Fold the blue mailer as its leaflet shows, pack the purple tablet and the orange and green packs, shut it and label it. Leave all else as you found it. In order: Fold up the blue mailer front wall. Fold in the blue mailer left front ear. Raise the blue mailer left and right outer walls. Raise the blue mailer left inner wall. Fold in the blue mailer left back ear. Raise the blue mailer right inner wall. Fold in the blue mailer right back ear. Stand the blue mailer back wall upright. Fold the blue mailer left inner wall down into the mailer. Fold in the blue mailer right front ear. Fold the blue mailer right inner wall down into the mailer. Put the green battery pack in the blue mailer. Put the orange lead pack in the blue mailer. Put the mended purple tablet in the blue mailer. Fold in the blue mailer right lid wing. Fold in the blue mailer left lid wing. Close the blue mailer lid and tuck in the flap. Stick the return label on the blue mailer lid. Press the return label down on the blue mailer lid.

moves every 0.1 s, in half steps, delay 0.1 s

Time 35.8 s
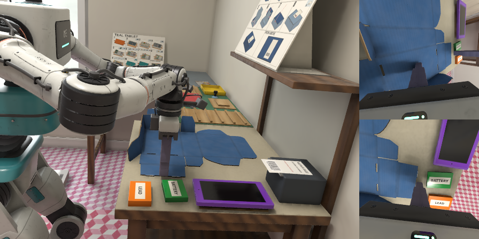C520 R499607430500600500506500400000e469539362 L498608495505578438504438422000e431568574

hold
hold
hold
R500504493 L499532509
R499510487 L499532502
R499518492 L498532499
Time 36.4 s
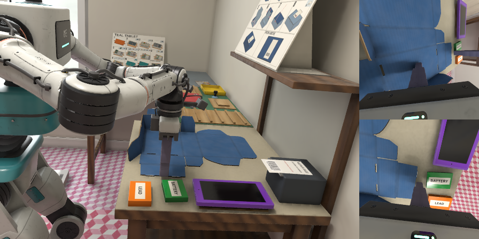C520 R499607430500600500506500400000e468539362 L498608495505579438504438422000e431568574

R502522501 L498532499508500503500
R502516511
R502508518
R501504523
R500500520
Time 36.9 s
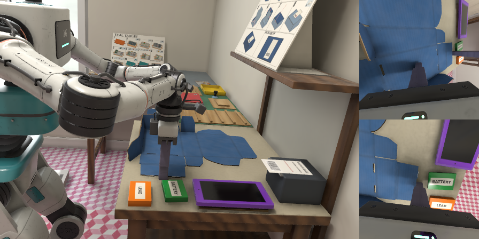C520 R499610431500600499506499400000e468541363 L498608495504580440504439421000e432568574

R502490518
R502476518
R501464523
R501458533
R499456549
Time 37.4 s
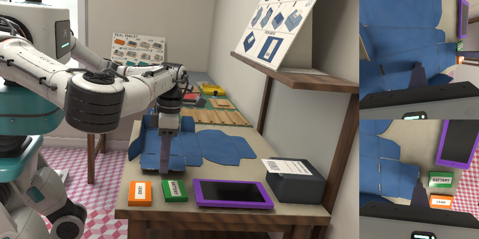C520 R499604433500600498506498400000e470540365 L498608495504580440504440420000e432568574

R498458565
R498474585e532488558
R497500594e532498568
R497530586e525514565
R502544563
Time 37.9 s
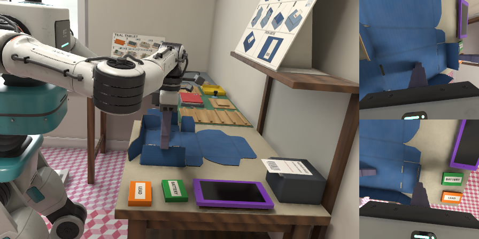C520 R498596453500600500506500400000e479537381 L498608495504580440504439421000e432568574

R519510511
R542468466
R570458451
R586474463
R591506479
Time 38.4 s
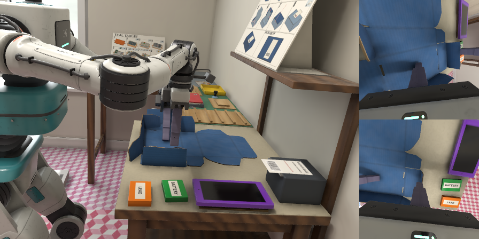C520 R508592450500600500506500400000e479535381 L499608495505580440504440420000e432568574

R584536489
R556568494
R525588496e496530505
R507576500
R504548508
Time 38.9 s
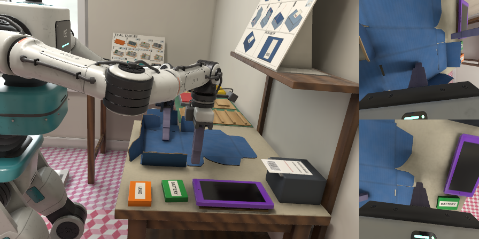C520 R522606447499600500506500400000e480538386 L499608495505580440504439421000e432568574

R503522517
R501506523
R499488522
R500472517
R500458527
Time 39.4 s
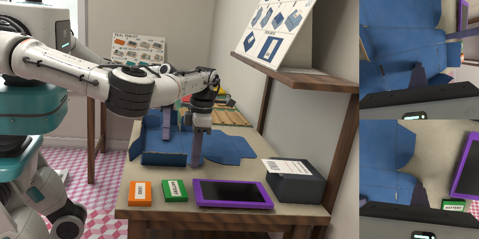C520 R522608450500600498506498400000e480540389 L499608495504580440504440420000e432568574

R500450537
R499452556
R497464572
R496486584
R498508585
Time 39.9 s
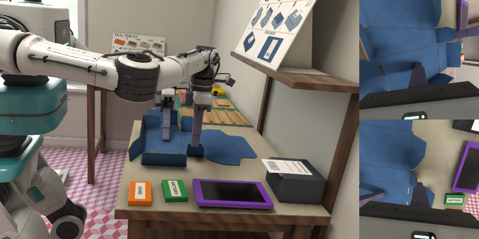C520 R521596462500600499506499400000e483535396 L499608495505580440504440420000e432567574

R498522575e502500563
R499540566
R500554547
R501550530
R505502511
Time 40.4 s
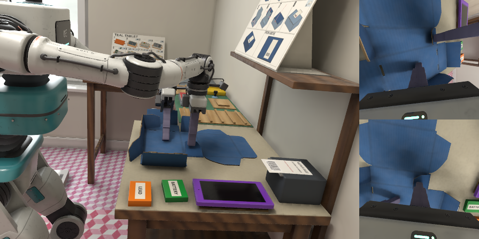C520 R520605479500600499506499400000e483537413 L499608495505580440504439421000e432568574

R508448499501500498521
R511422488
R514430478502500501540
R524466456
R530502441499500502500
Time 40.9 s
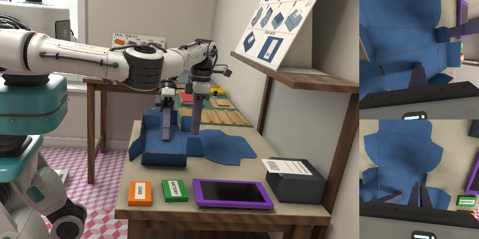C520 R522591476501600501506501400017e483532412 L499608495505580440504439421000e432568574

R522516456
hold
hold
hold
hold
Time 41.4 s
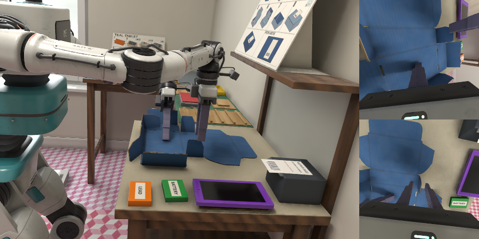C520 R526592469500600500506500400040e484533407 L499608495505580440504439421000e432568574

hold
hold
hold
R504504498
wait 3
R504530501500500500484e500506500
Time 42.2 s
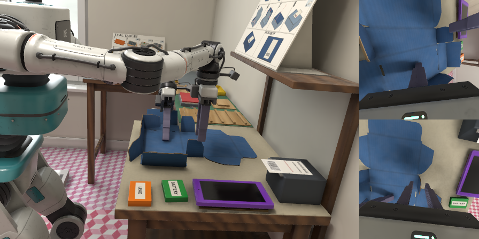C520 R526593468500600500506500400040e484533407 L499608495505580440504439421000e432568574

R506554502500500500472
R506552502
R505536504
R503520502
R502508501
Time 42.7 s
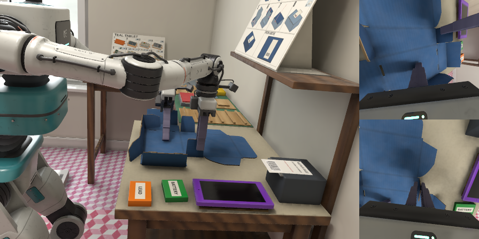C520 R526603469500600500506500400012e483537408 L499608495504580440504439421000e432568574

hold
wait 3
R503502500500500500497
hold
hold
R502504501500500503497
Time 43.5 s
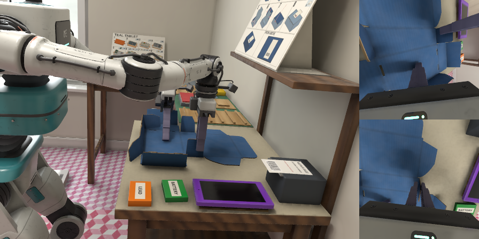C520 R526603469501600500506500400008e483537407 L499608495504580440504439421000e432568574

hold
R503504500
R498500499500500500500
R491492499
R481486499500498500500
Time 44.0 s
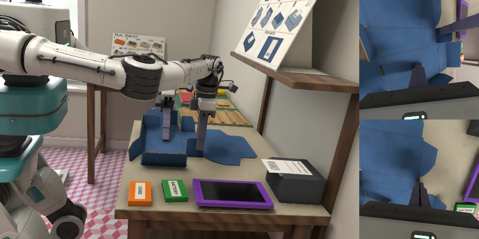C520 R526602469501600500506500400002e483537407 L499608495504580440504439421000e432568574

R471480499500498497500
R464480499499500487500
R458484500499500477500
R454490499502498467500
R454498499502496457500e493496451
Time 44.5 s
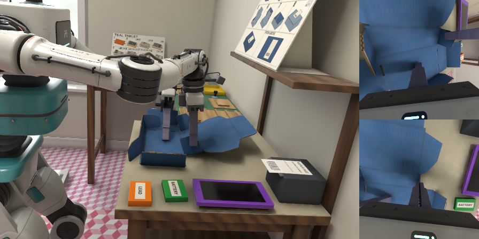C520 R520598468514599500506499400003e483536398 L498608494504579439504439421000e432568574

R454506499502498452500
R454516499503498451500
R457522498502498452500
R461528499503498455500
R470526501502498467500
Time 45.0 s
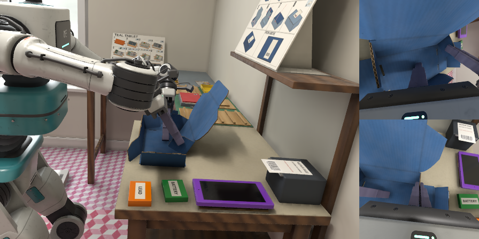C520 R510598467559580503506500400003e481539391 L498608494504579439504439421000e432568573

hold
hold
hold
R496512502499498504500
hold
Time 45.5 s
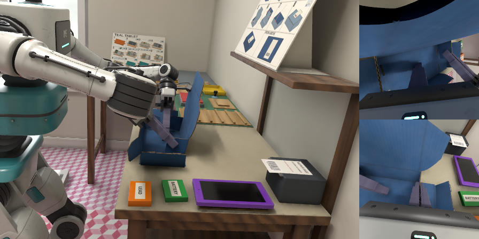C520 R507600467572569504506500400002e481543394 L498608494504579439504439421000e432568573

hold
R496512502499498502500 L498524503506498502500
R496512502500498497500 L495482514510498503500
R493514503500498493500 L492436529515498503500
R494514501500500490500 L492404549523500502500e526434522
